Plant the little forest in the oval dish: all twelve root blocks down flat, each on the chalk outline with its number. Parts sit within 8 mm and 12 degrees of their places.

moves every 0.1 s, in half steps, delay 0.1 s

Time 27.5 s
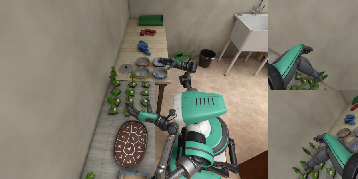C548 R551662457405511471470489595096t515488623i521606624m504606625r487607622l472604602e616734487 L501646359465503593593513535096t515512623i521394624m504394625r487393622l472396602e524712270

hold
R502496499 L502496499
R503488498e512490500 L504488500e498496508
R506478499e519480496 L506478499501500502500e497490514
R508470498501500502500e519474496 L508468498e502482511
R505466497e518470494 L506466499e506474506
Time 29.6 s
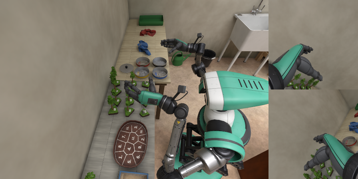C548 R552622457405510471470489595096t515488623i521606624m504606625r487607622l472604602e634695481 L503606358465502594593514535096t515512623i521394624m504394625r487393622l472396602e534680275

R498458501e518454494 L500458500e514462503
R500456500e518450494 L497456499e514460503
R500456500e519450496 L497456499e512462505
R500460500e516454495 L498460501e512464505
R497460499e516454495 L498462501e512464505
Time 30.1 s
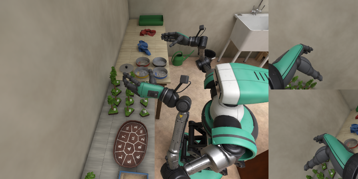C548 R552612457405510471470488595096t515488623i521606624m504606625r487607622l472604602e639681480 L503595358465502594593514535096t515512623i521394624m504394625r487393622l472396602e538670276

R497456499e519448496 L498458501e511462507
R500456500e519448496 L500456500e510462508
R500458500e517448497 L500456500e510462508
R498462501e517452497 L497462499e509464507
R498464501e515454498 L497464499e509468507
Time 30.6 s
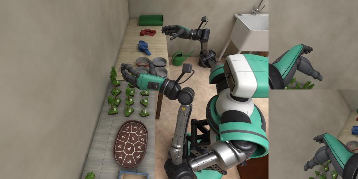C548 R552599457405510471470488595096t515488623i521606624m504606625r487607622l472604602e643668479 L502583359465502594593513535096t515512623i521394624m504394625r487393622l472396602e540659278

R498464501e515454498 L498464501e506468510
R498464501e513454499 L498462501e505468513
R500464500e513456499 L498466501e506470510
R500466500499500498500e513456499 L498468501e506472510
R500466500e515454498 L499466498e506472515
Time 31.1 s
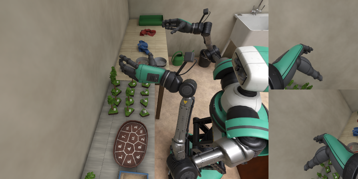C548 R551590457405510471470489595096t515488623i521606624m504606625r487607622l472604602e648656478 L502573359465502594593513534096t515512623i521394624m504394625r487393622l472396602e542651280

R500468500e514460496 L497470499499500498500e508474514
R498476501e510470497 L498476501e509480511
R498486501e508478498 L498484501e504490514
R497494499e509484499 Le500500516
hold
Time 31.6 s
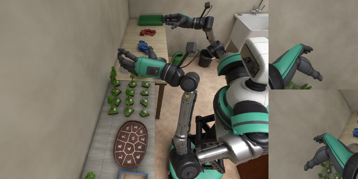C548 R551584457405511471470489595096t515488623i521606624m504606625r487607622l472604602e651646478 L502567359465503594593513534096t515512623i521394624m504394625r487393622l472396602e544646284

hold
L500498500
hold
hold
B500499502
B499497510
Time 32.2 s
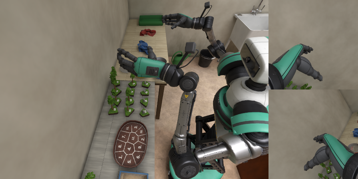C548 R551583457405511471470489595096t515488623i521606624m504606625r487607622l472604602e651645478 L501567359465503594593513534096t515512623i521394624m504394625r487393622l472396602e544646285

B499494520
B498491531
B498488540
B497485549
B497482558
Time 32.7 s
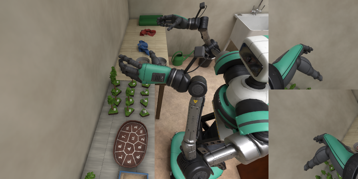C548 R542583452408511461460489591096t515488623i521606624m504606625r487607622l472604602e642645482 L503567348455503589589513544096t515512623i521394624m504394625r487393622l472396602e552646280

B497480565
B497479570
B497478575
B497477578
B497476579
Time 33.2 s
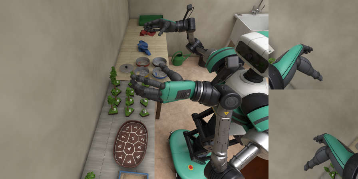C548 R523583434422511439438489578096t515488623i521606624m504606625r487607622l472604602e614645489 L513567325434503575574513566096t515512623i521394624m504394625r487393622l472396602e576646272

B497476579
B497476578
B497477576
B497479571
B497481565
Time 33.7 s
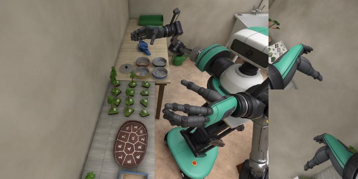C548 R509583413440511420420489559096t515488623i521606624m504606625r487607622l472604602e578645489 L528567304416503554554513583096t515512623i521394624m504394625r487393622l472396602e607646270

B497483558
B497485551
B498487542
B499490532
B499494521
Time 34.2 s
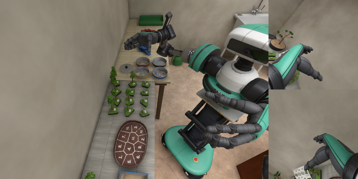C548 R503583393458511410409489541096t515488623i521606624m504606625r487607622l472604602e555645482 L544567291407503536536513592096t515512623i521394624m504394625r487393622l472396602e628646274

R499500498 B499497511
hold
hold
hold
hold
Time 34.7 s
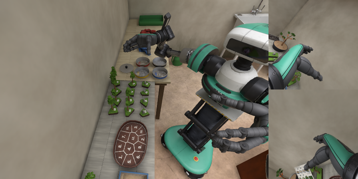C548 R502583389462511408408489537096t515488623i521606624m504606625r487607622l472604602e550645480 L548567288405503532532513594096t515512623i521394624m504394625r487393622l472396602e632646275

hold
Rm500498500
Ri498500500m500481499r500489501l500498501
Ri496500500m500456485r500458494l502476507
Ri495500500m502445462r502437467l506446496
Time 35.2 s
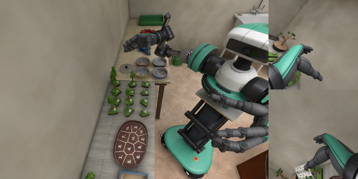C548 R502583389462511408408489537096t515488623i520606624m504593625r487599622l472602603e550645480 L547567289405503532532513594096t515512623i521394624m504394625r487393622l472396602e632646275

Rm502460457r503450448l507440468
Ri498500500m502483470l505462455
Rl501489465
Rm500499494l500500486
Rm500500495r500501495l500501494
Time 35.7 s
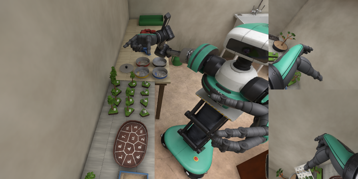C548 R502583389462511408408489537072t515488623i515605624m506543579r490539571l478538564e550645480 L547567289405503532532513594096t515512623i521394624m504394625r487393622l472396602e632646275

R502500499
R503502493496496498500
R508504486490490492500e500504500
R513506478485484486500e502506503
R520506472480476482500e504506502
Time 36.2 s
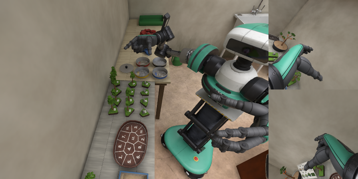C548 R503584388466509406406493534072t515488623i515606624m506544574r490540566l479539560e550646480 L547567289405503532532513594096t515512623i521394624m504394625r487393622l472396602e632646275

R527506468473470474500e504508500
R532506464466466467500e504512500
R539504463459462459500e505516501
R542500466454458450500e507520503
R544492472449454442500e508518502
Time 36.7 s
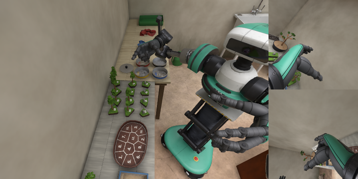C548 R513585377496482402404529499072t515488623i515606624m506544574r490540566l479539560e551648480 L547567289405503532532513594096t515512623i521394624m504394625r487393622l472396602e632646275

R544484481444452433500e511520507
R540478493439450425500e514522508
R529472506436448415500e515526505
R514466520432448405500e516524504
R496466533430448397500e519524505
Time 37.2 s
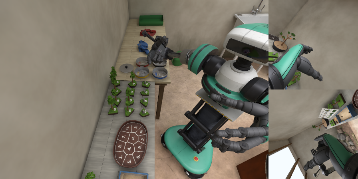C548 R523577376504429430455562435072t515488623i515606624m506544574r490540566l479539560e554654482 L547567289405503532532513594096t515512623i521394624m504394625r487393622l472396602e632646275

R477472544428446391500e520524507
R456480554426448388500e521524508
R435494562424450384500e523524507
R420512566423452383500
R411534569422456384500
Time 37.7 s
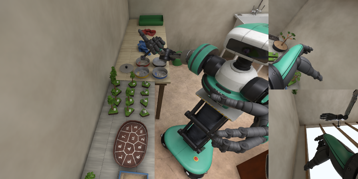C548 R509572392440424475538500408072t515488623i515606624m506544574r490540566l479539560e560659484 L547567289405503532532513594096t515512623i521394624m504394625r487393622l472396602e632646275

R405556571417460384500
R404578566415466385500e528516511
R411600562417474389500e531508517
R423616558420482392500e531506517
R437626551422488395500e529506513
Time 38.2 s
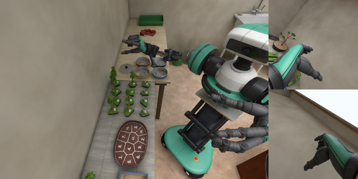C548 R483595410402501479508409460072t515488623i515606624m506544574r490540566l479539560e568664488 L547567289405503532532513594096t515512623i521394624m504394625r487393622l472396602e632646275

R455632545426496402500e529504513
R472634540431504408500e527498514
R488630535437510414500e526498512
R501620530443512420500e523498512
R513610525450514427500e521496511
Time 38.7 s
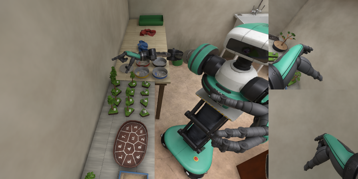C548 R475633421429556457432430522072t515488623i515606624m506544574r490540566l479539560e576665491 L547567289405503532532513594096t515512623i521394624m504394625r487393622l472396602e632646275

R520600523459516436500e519494512
R525584518467518445500e515494510
R527568514474516453500e511494507
R525554511479512461500e510494506
R521542508486510469500e509496507
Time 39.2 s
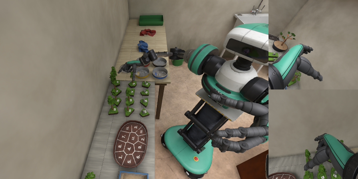C548 R482656425454568444414481548072t515488623i515606624m506544574r490540566l479539560e582664494 L547567289405503532532513594096t515512623i521394624m504394625r487393622l472396602e632646275

R516528507492508479500e504496502
R509514504496504489500e501498502
R503504501e501498502
hold
hold
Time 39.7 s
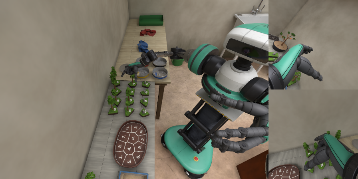C548 R486663426462571440416500554072t515488623i515606624m506544574r490540566l479539560e583664495 L547567289405503532532513594096t515512623i521394624m504394625r487393622l472396602e632646275

hold
R500500500e499512494 L500502500e495506503
R498512501e493564469 L499514498e471530517
R498530501e489616439 L496530498e447556532
R496542498e486636422 L495544499e437570540
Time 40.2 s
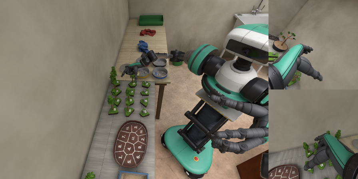C548 R486665427462571440416500554072t515488623i515606624m506544574r490540566l479539560e583669492 L548570289405503532532513594096t515512623i521394624m504394625r487393622l472396602e629649277

R498540497e483626417 L497542499e439564538
R501530497e481604421 L500530500e444550538
Re482574427 L505510501e453526538
Re490536452 L507496503e473508525
Le492500510
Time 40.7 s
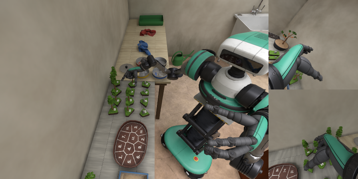C548 R485673426462571440416500554072t515488623i515606624m506544574r490540566l479539560e578699471 L547577288405503532532513594096t515512623i521394624m504394625r487393622l472396602e614663287

hold
hold
R491506508501498502500t500502500i500499500
R481512516t500507502i500493502
R472520524500504500500t500512501i500488501
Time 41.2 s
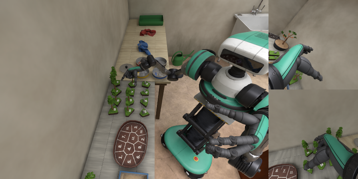C548 R484674427462571440415499553070t515489623i515604624m506544574r490540566l479539560e578701469 L547577288405503532532513594096t515512623i521394624m504394625r487393622l472396602e613663288

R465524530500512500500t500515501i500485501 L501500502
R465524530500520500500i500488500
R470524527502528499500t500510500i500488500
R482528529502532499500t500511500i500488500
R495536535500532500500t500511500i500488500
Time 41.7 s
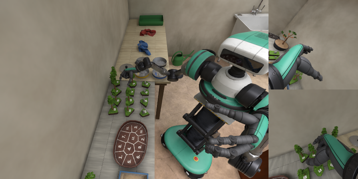C548 R476679434455571446423500564044t515506625i515585626m506544574r490540566l479539560e578701468 L547577289405503532532513594096t515512623i521394624m504394625r487393622l472396602e613663288

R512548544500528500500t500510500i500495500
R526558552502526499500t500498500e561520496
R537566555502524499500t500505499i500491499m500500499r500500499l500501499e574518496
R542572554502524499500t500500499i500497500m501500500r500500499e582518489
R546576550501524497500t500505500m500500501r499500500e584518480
